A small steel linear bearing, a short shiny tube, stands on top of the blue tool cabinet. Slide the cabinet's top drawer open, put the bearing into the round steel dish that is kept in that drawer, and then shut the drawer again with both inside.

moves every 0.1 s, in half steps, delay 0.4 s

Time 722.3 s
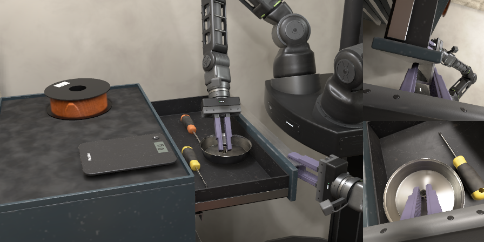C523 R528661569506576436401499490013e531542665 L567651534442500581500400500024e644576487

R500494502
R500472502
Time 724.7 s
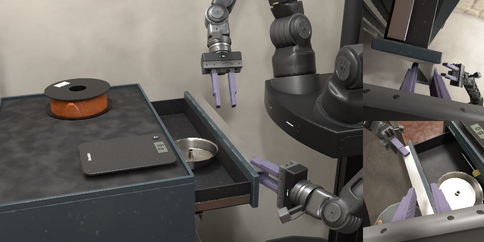C523 R528627569506577436401499490032e564522665 L542651527443500582500400500024e629585480

L432500482
L453500488
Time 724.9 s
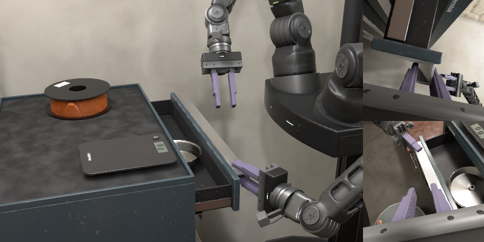C523 R528627569506577436401499490032e563521665 L527651523444500583500400500024e622589479

L467500492
L479500494
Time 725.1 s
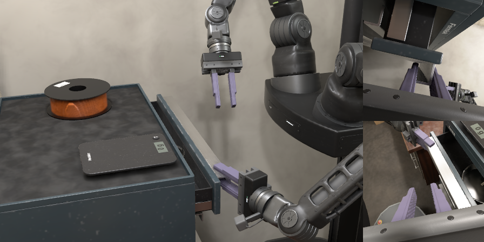C523 R528627569506577436401499490032e563521665 L516651520444500583500400500024e613593478

L485500495
L492500499
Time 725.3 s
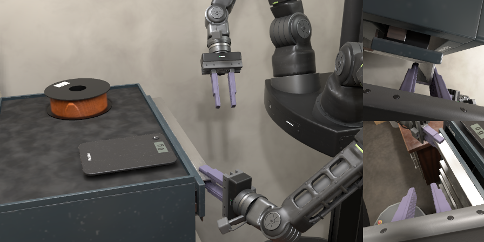C523 R528627569506577436401499490032e563521665 L508651518444500583500400500024e607595478

L496500499
hold
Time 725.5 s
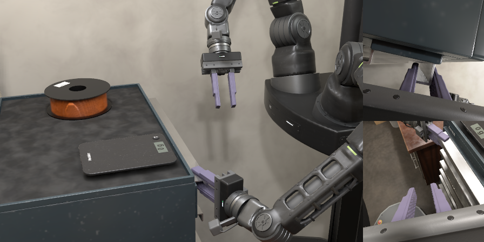C523 R528627569506577436401500490032e563521665 L504651517444500583500400500024e604597479

hold
R500494502 L500498502500500500500
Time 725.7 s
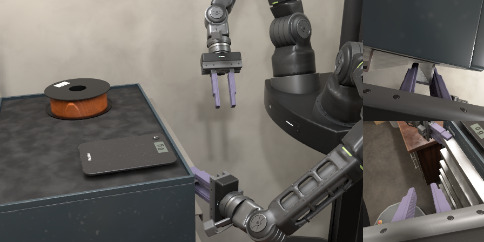C523 R527627569506577436401500490032e563521665 L502651516444500583500400500024e602597479

hold
hold
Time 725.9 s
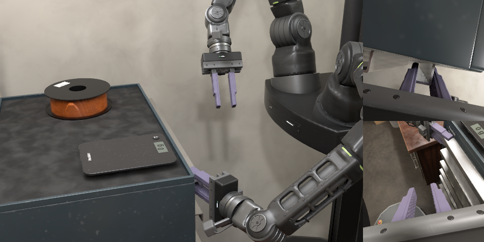C523 R528627569506577436401499490032e563521665 L502651516444500583500400500024e602598479

hold
L500498502500500500520
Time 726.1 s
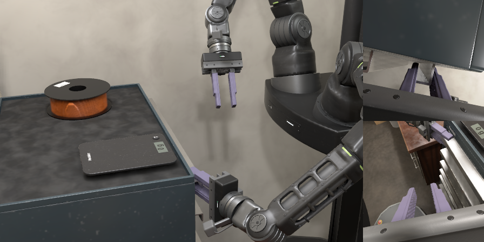C523 R528627569506577436401500490032e563521665 L502651516444500583500400500024e602598479

hold
hold
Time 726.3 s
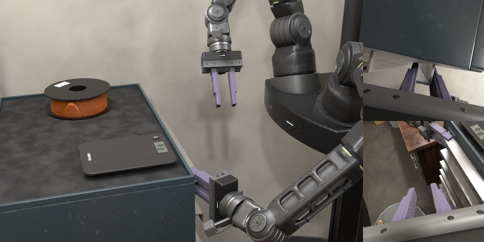C523 R528626569506577436401500490032e564521665 L502651516444500583500400500024e602597479

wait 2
L504498503
R502498502 L504498501
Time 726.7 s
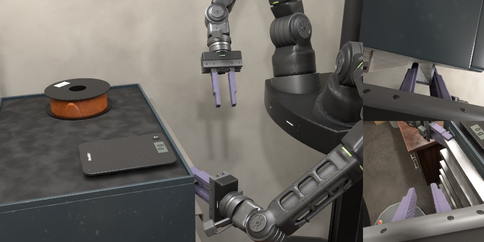C523 R528626569506577436401500490032e564521665 L501651516444500583500400500026e602597479

L521496494500496500500
L546496484
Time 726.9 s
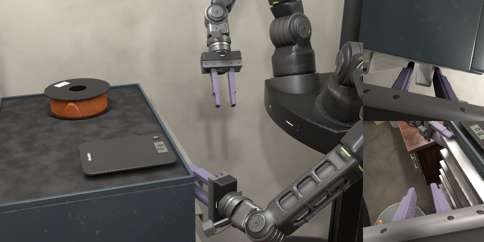C523 R527626569506577436401500490032e564521665 L501651516444500583500400500044e602598479

L570496474
L585498470
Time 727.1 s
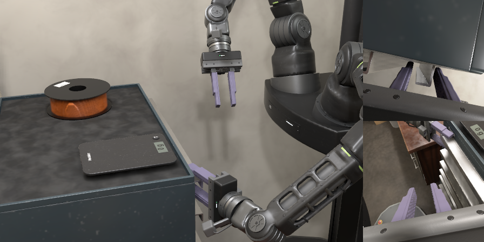C523 R528626569506577436401500490032e564521665 L501651516444500583500400500044e602598479

L578498473
L558498482
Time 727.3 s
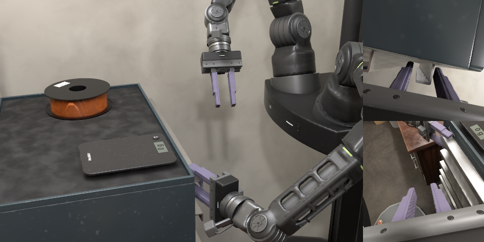C523 R527626569506577436401500490032e564521665 L503651516443500582500400500044e604597479

L532498491
hold
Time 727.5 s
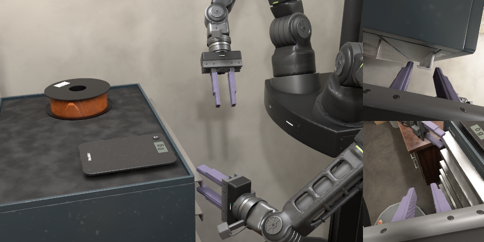C523 R528626569506577436401500490032e564521665 L510651513442500582500400500044e609595478

hold
L502498502
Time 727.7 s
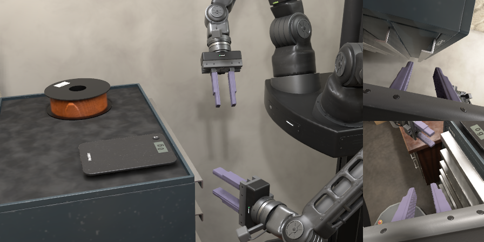C523 R528626569506577436401500490032e564521665 L517651510442500582500400500044e615592478

hold
hold
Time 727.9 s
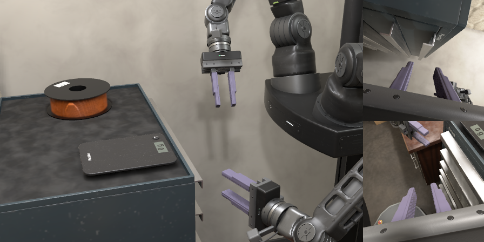C523 R528626569506577436401500490032e564521665 L523651508442500582500400500044e617592478

L502502502
hold
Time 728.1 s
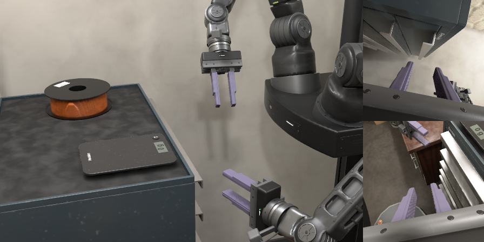C523 R527626569506577436401500490032e564521665 L523651508442500582500400500044e617592478

L502500502
hold
hold
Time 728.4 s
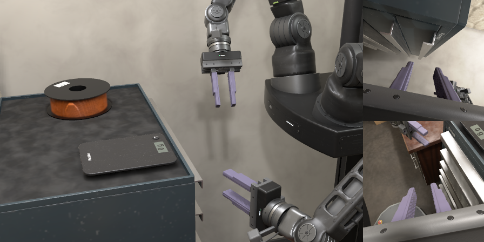C523 R528626569506577436401500490032e564521665 L523651508442500582500400500044e617592478

hold
hold
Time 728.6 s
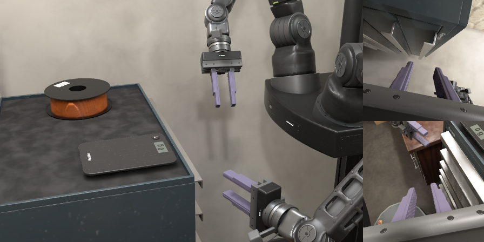C523 R527626569506577436401500490032e564521665 L523651508443500582500400500044e617592478

hold
hold
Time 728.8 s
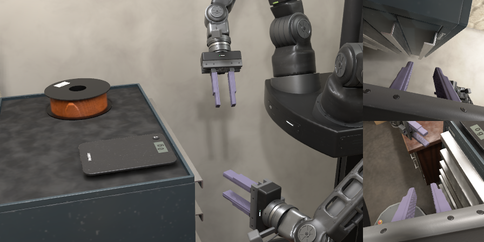C523 R527626569506577436401500490032e564521665 L523651508443500582500400500044e617592478

hold
hold
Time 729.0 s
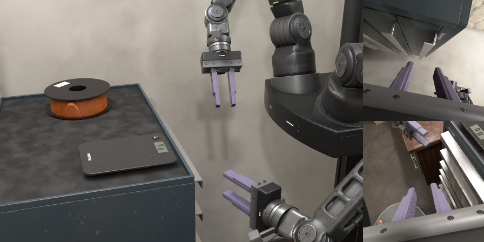C523 R527626569506577436401500490032e564521665 L523651508443500582500400500044e617592478

hold
hold
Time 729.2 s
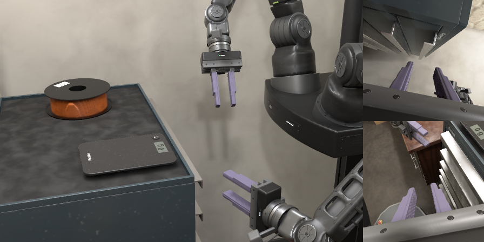C523 R527626569506577436401500490032e564521665 L523651508443500582500400500044e617592478

hold
hold
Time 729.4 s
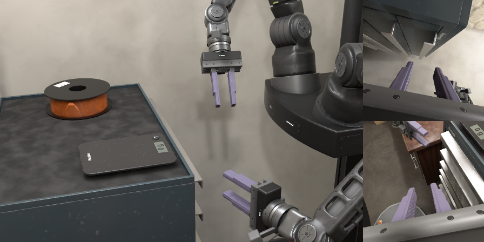C523 R527626569506577436401500490032e564521665 L523651508443500582500400500044e617592478

done
